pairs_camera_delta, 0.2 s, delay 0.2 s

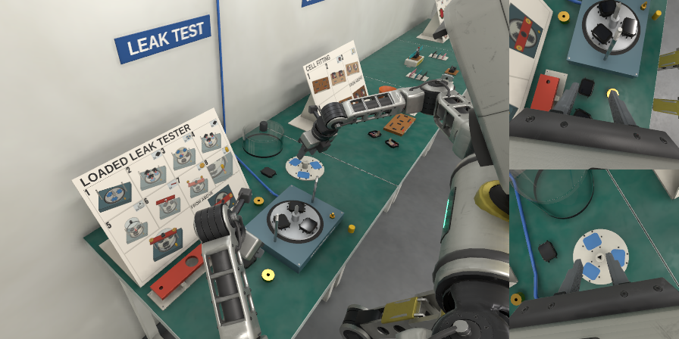R 177 -55 1062, -23 47 85, 85 -33 41, 43. L -15 180 738, 27 40 88, 78 44 -44, 56. Base. Camera 708, 1 -77 -64

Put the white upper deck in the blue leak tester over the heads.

R: position x=+4 y=+9 z=+23 rotation rx=+0.6 ry=-0.3 rz=+0.0 | L: position x=-7 y=+32 z=+56 rotation rx=-5.7 ry=+2.9 rz=+4.6
